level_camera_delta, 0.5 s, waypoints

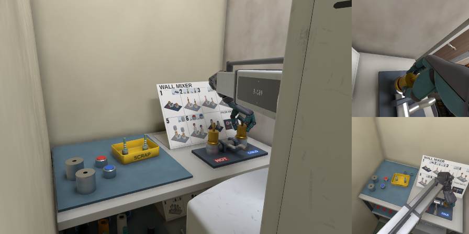R 292 334 1000, 0 100 2, 98 1 -21, 33, tips 16 23 122, 24 70 123, 6 72 123, -8 29 65, -17 31 56. Base. Camera 433, 1 28 96, 100 -2 0

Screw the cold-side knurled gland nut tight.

R501500500498541500502t500499500i500501500m500501500r500500501l500500500
